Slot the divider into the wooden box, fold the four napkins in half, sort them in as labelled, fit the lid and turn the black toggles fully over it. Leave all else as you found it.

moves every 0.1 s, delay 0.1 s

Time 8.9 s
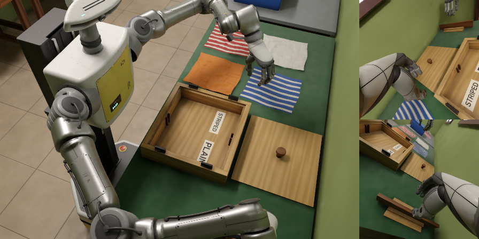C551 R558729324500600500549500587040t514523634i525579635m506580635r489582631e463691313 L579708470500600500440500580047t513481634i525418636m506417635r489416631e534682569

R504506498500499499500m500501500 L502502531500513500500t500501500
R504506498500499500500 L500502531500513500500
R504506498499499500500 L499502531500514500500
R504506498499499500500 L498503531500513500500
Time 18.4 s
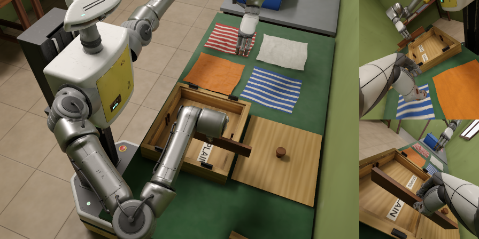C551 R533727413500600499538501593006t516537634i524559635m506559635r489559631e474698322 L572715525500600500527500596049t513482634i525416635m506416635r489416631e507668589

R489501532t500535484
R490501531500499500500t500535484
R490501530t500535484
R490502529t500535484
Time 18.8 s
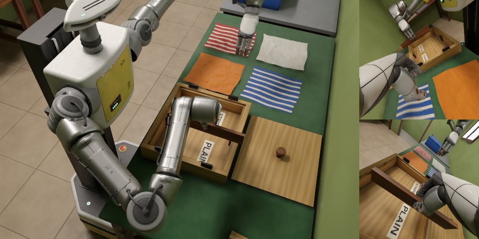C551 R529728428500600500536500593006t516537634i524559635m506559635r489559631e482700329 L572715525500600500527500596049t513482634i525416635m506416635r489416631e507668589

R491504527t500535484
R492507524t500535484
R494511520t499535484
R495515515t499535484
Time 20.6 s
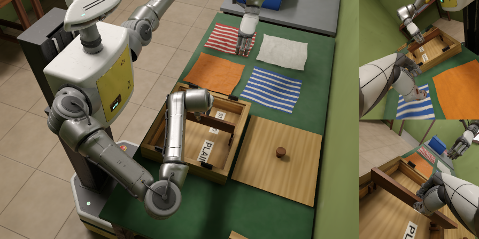C551 R525738445500600500535500594006t516537634i524559635m508559635r489559631e490709341 L572715525500600500527500596049t513482634i525416635m506416635r489416631e507668589

R499505500501499500500t498535484
R499504500500499500500t498535484
R499502500t498535484
Rt497535484
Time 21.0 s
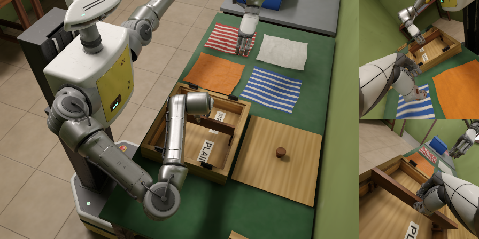C551 R525741445499600500534500594006t516537634i524559635m506559635r489559631e489711341 L572715525500600500527500596049t513482634i525416635m506416635r489416631e507668589

Rt497535484
Rt497535484
Rt497535484
Rt497534484
R499500500t497534484
Rt497534484
R499501499t497534484
R499502499t497534484
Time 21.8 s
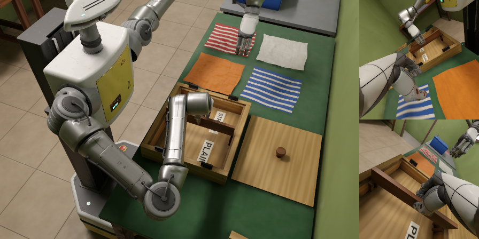C551 R525742445499600500534500594006t516537634i524559635m506559635r489559631e489711341 L572715525500600500527500596049t513482634i525416635m506416635r489416631e507668589

R498503499t496534484
R498504500t496534484
R499504500t496534484
R499503500t496534484
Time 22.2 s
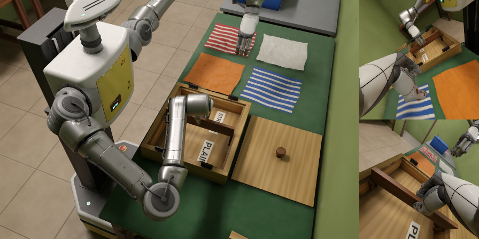C551 R525744445499600500534500594006t516537634i524559635m506559635r489559631e489713341 L572715525500600500527500596049t513482634i525416635m506416635r489416631e507668589

R499502500t496534484
R499501499t496534484
Rt496534484
Rt496534484
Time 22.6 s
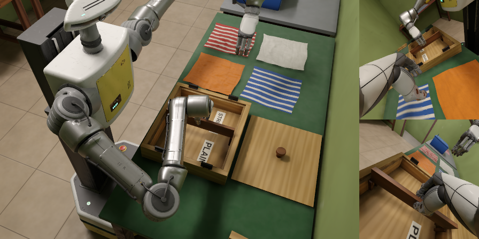C551 R525745445499600500534500594006t516537634i524559635m506559635r489559631e488714341 L572715525500600500527500596049t513482634i525416635m506416635r489416631e507668589

R498499500t496534484
Rt496534484
Rt495534484
Rt495534484
R499500499t495534484
R499501499t495534484
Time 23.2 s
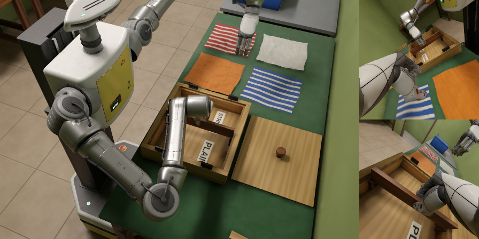C551 R525745445499600500534500594006t516537634i524559635m506559635r489559631e488714341 L572715525500600500527500596049t513482634i525416635m506416635r489416631e507668589

R499503500t495534484
R499505500t495534484
R499506499t495534484
R498506499t495534484
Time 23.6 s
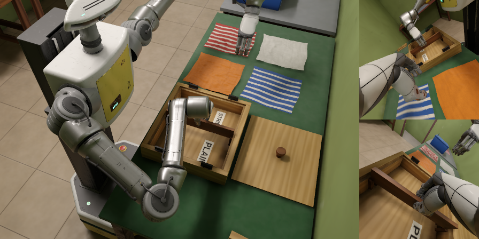C551 R525747445499600500534500594006t516537634i524559635m506559635r489559631e488715341 L572715525500600500527500596049t513482634i525416635m506416635r489416631e507668589

R498507500t495534484
R499508500t494534484
R499508499t494534484
R499507499t494534484
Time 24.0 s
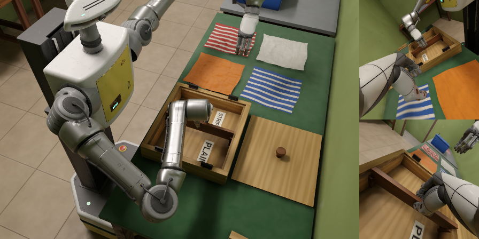C551 R525750446499600500534500594006t516537634i524559635m506559635r489559631e487717341 L572715525500600500527500596049t513482634i525416635m506416635r489416631e507668589

R499507499t494534484
R499507499t494534484
R498507499t494534484
R498506500t494534484m499488493
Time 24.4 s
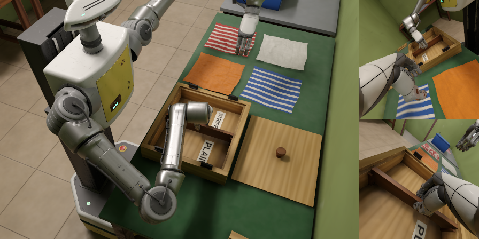C551 R525754445499600500534500594006t516537634i524559635m506559635r489558631e486719341 L572715525500600500527500596049t513482634i525416635m506416635r489416631e507668589

R499505500t494534484
R499503499t494534484
R499502499t494534484i497480490m500488494r500497499
R499503499t494534484
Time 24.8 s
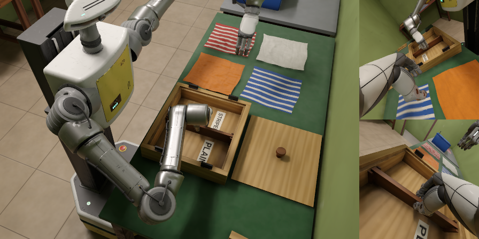C551 R525756446499600500534500594006t516536634i524559635m505558634r489558631e485721341 L572715525500600500527500596049t513482634i525416635m506416635r489416631e507668589

Rt494534484i496481491m500489494
Rt494535484i495484492
Rt494535484i493486494
Rt494535484
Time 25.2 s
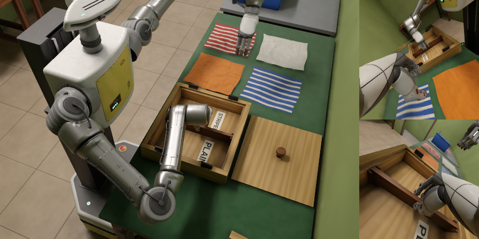C551 R525756446499600500534500594006t516536634i530558635m505558634r489558630e485721342 L572715525500600500527500596049t513482634i525416635m506416635r489416631e507668589

Rt496518494i499492497m500494497r500498499
R499502499t500499501i504498500m500499500r500499500
R499501499t500499500i503499500m500499500r500500499
Rt500499500i501500500m500501500r500501500
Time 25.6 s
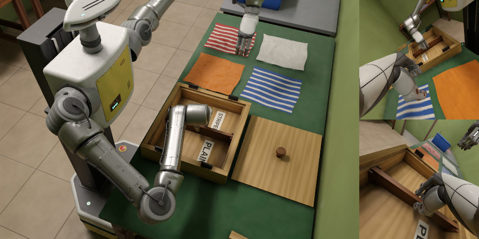C551 R525756446499600500534500594008t516535634i528559636m505559635r489558631e485721341 L572715525500600500527500596049t513482634i525416635m506416635r489416631e507668589

R499499499i500500499
Rt500499499i500501499m500501499r500502500
R498497499t499496500i501504499m500505500r500505500
R498495499t499493500i499511499m501511500r500511500
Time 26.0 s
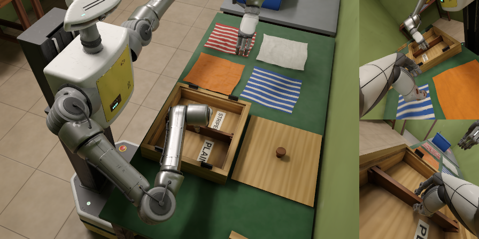C551 R525757445499600500534500594011t516533634i530561635m505560635r489560631e485721341 L572715525500600500527500596049t513482634i525416635m506416635r489416631e507668589

R499490500t499492501i498514500m501513501r500512501
R499484500t499491500i497513500m501512500r500513501
R499478500t499491500i497511501m501511501r500512500
R499474499t499494500i497506501
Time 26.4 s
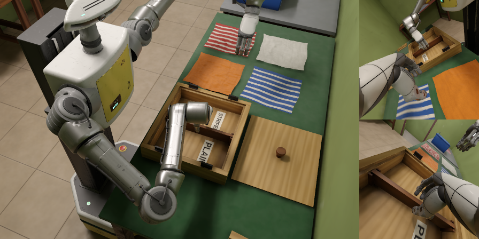C551 R525753445499600500534500594034t514525634i528575635m506574635r489574631e486719341 L572715525500600500527500596049t513482634i525416635m506416635r489416631e507668589

R499472498t500498500m500504500
R498474495i499501500
R498475490500501500500
R499477483500502500500
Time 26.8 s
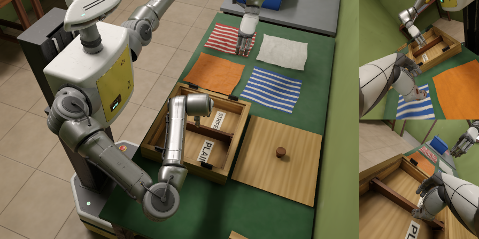C551 R525742445499600500534500594046t513519634i525581636m506581635r489582631e489711340 L572715525500600500527500596049t513482634i525416635m506416635r489416631e507668589

R499478477500503500500
R498481472500504500500
R498484472500504499500
R499488474500503499500
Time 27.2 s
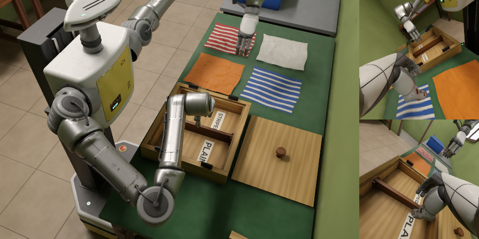C551 R525732435499600500538500593046t514520634i525582635m506582635r489582631e485704333 L572715525500600500527500596049t513482634i525416635m506416635r489416631e507668589

R499491480499502500500
R499495486499502500500
R499497492
hold
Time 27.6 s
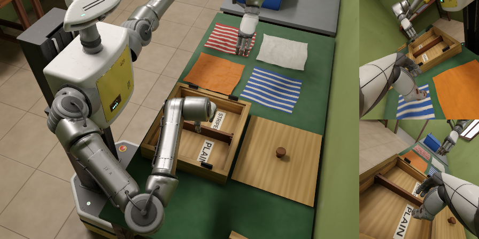C551 R525729427500600500541500591046t514520634i525582635m506582635r489582631e479701326 L572715525500600500527500596049t513482634i525416635m506416635r489416631e507668589

hold
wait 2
L498499499
L498499498 B500501500
L498499498 B500502500
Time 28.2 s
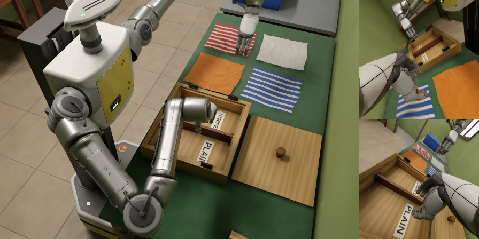C551 R525728426500600499542500591046t514520634i525582635m506582635r489582631e479700326 L572715525500600500527500596049t513482634i525416635m506416635r489416631e507668589

L499499498 B500502500
L499499497 B499502500
L498499496 B499503500
L497498496 B499504500
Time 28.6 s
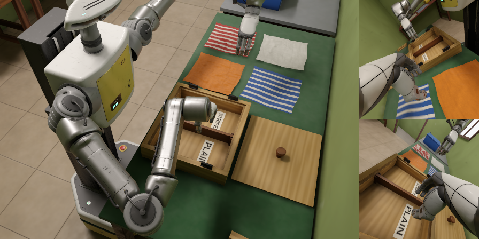C551 R525728427500600499542500591046t514520634i525582635m506582635r489582631e479700327 L573715525500600500527500596049t513482634i525416635m506416635r489416631e507668590

L498498496 B499504500
L499499495 B499504500
L498499494 B498505500
L498499494 B498505500
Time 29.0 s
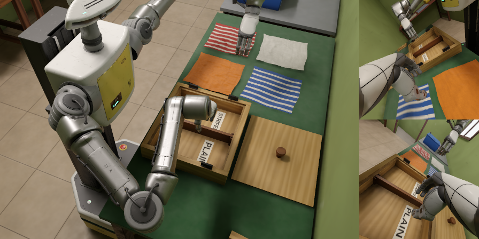C551 R525728428500600499542500591046t514520634i525582635m506582635r489582631e479700328 L573715525500600500527500596049t513482634i525416635m506416635r489416631e508669592

L498499494 B498506500
L498499493 B498506500
L498499493 B498507500
L498499492 B498507500
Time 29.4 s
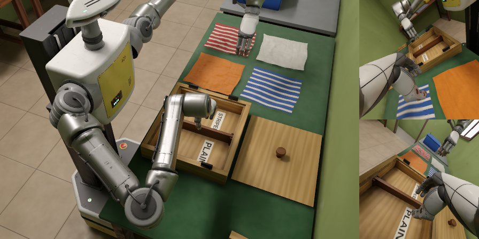C551 R525728431500600499542500591046t514520634i525582635m506582635r489582631e479700331 L573715525500600500527500596049t513482634i525416635m506416635r489416631e510670594

L498499492 B497508500
L498499492 B497508500
L497499491 B497508500
L498499490 B497509500
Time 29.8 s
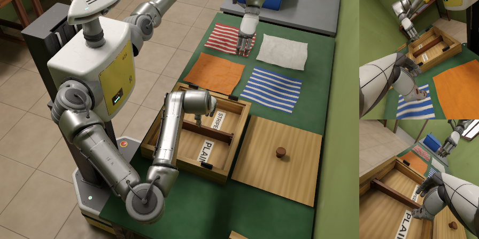C551 R525728434500600499542500591046t514520634i525582635m506582635r489582631e480700335 L573715525500600500527500596049t513482634i525416635m506416635r489416631e511672597

L498499490 B497509500
L498499490 B497510500
L498499489 B497510500
L498498489 B497511499
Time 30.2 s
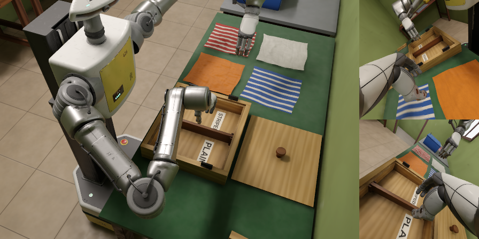C551 R526728439500600499542500591046t514520634i525582635m506582635r489582631e480700339 L573715525500600500527500596049t513482634i525416635m506416635r489416631e514674600

L498498488 B496511500
L498499487 B496511500
L497499488 B496511500
L497499487 B496512500
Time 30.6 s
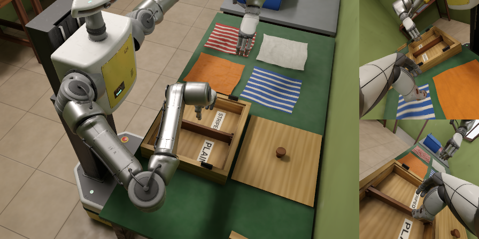C551 R526728444500600499542500591046t514520634i525582635m506582635r489582631e480700344 L573715525500600500527500596049t513482634i525416635m506416635r489416631e517676603

L498499487 B496512500
L498499487e510504493 B496513500
L498499486 B496513500
L498499486 B496513500
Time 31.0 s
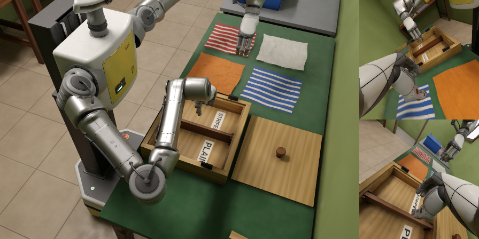C551 R526728449500600499542500591046t514520634i525582635m506582635r489582631e480700349 L573715525500600500527500596049t513482634i525416635m506416635r489416631e520678607

L498499486 B495513500
L497498485 B495514500
L497499485 B495514499
L498499485 B496515500
